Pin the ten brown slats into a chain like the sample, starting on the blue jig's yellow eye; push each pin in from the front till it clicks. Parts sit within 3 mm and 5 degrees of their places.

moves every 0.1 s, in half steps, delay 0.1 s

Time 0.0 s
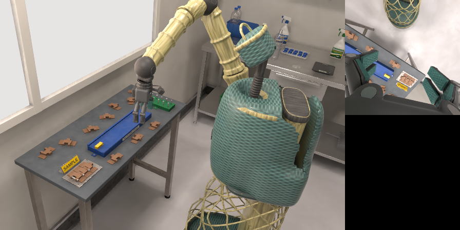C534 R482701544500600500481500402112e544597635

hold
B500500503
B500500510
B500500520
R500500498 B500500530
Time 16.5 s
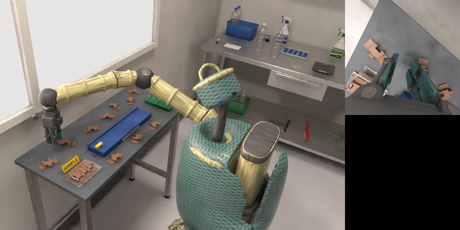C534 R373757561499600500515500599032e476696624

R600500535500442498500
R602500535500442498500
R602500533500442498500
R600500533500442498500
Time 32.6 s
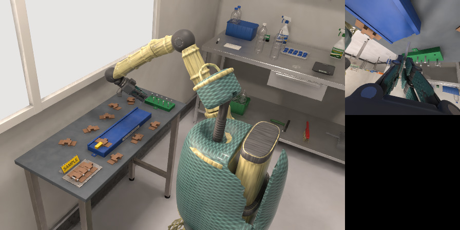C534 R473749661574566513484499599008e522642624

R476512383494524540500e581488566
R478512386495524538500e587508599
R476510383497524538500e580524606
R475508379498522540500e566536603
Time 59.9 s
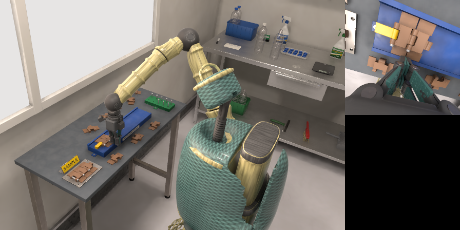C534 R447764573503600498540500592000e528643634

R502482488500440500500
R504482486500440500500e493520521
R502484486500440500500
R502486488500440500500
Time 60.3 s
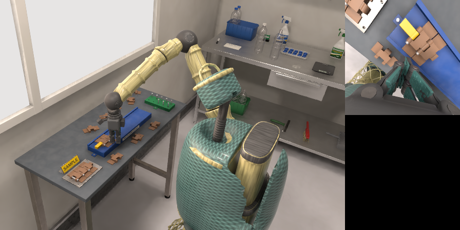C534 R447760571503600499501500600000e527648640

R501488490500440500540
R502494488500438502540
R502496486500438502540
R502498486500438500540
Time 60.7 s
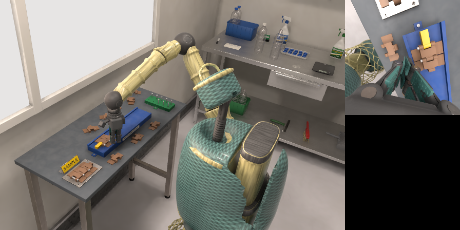C534 R447757568502600501450500587012e525654646

R500500488500440500519
R502502488500440500500
R502500488498440500500
R502500488498440500500
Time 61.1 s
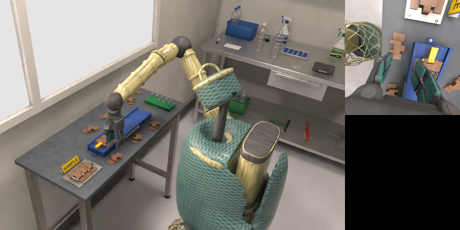C534 R448757565501600502416500555056e521660650

R502500488500440500500
R502502488500440500500
R502502486500440500500
R500506488500440500500
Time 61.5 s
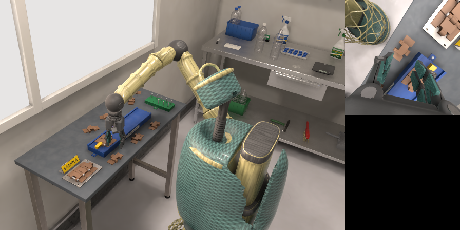C534 R448757562501600501401500511056e517667654

R502510486498438500500
R502514486498438500500
R502516488500440500500
R502518486500440500500
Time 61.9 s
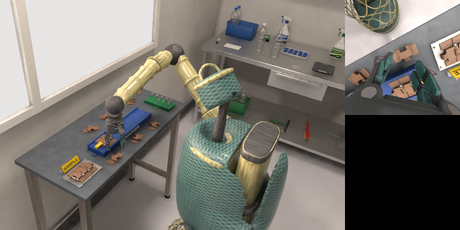C534 R448759560500600501407500464056e513675657

R502518488500440500500
R502516488498442500500
R501514490498446500500
R501512492500460500500
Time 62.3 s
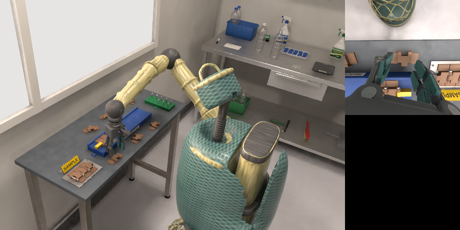C534 R449763557500600500432500427056e509682658

R501508494500474500500
R501502496500488500500
hold
hold
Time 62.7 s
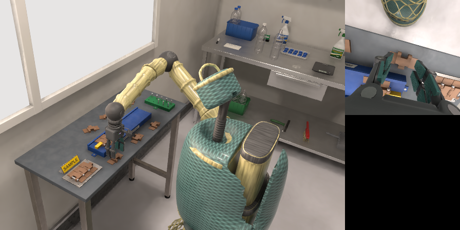C534 R449765556500600500450500413056e507686659

R498508500500500500500
R498518500
R498528500
R498534500500498500500
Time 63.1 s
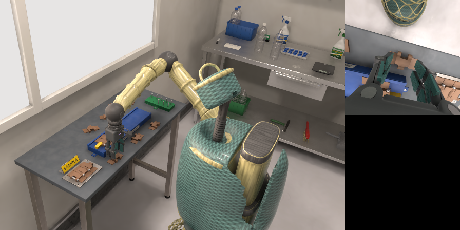C534 R449766556500600500450500413056e506687659

R500528500
R500516498500500500476
R500506498
hold
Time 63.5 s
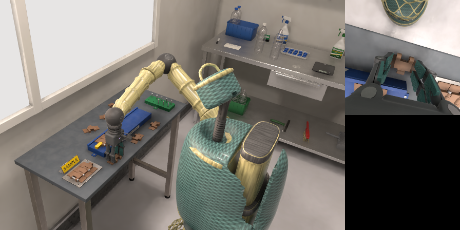C534 R448772556500600500451500413056e504689659

hold
R500498500
R500484500
R500466500
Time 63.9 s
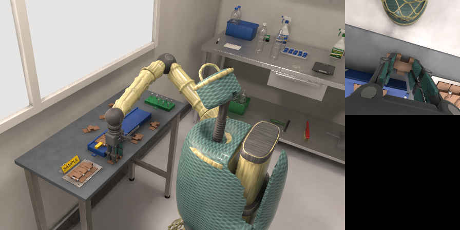C534 R448772556500600500451500413041e504689659

R500446502500502500500
R499436506500506500500
R498446516500518500500
R498462528500532500500
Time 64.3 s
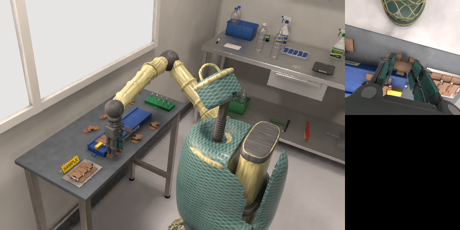C534 R448761557500600500447500415041e508685659

R496480540500544498500
R493492549500552498500
R492498553500556500500
R492498553502558500500
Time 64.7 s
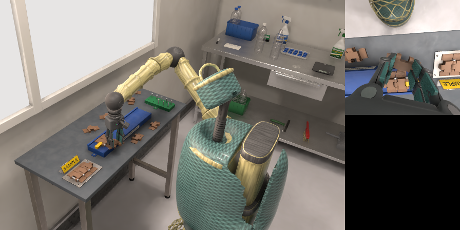C534 R447757565501600500424500435041e515680662

R492498555502560500500
R492500555500560500500
R494500554500558500500
R494500554500558500500
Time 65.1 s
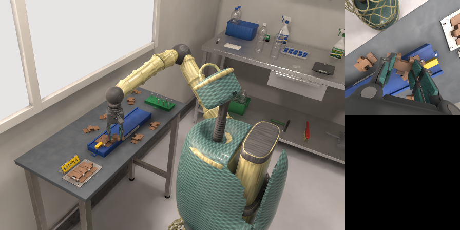C534 R445757579500600500402500480041e523677666

R492500553502558500500
R493504551502556500500
R493514549500552500500
R493520546500548500500
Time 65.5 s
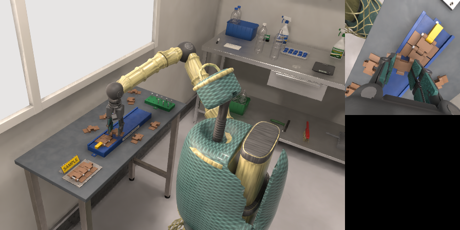C534 R444758590500600500403500524041e530674669

R495520536500538500500
R497516522502524500500
R499508508502512500500
hold
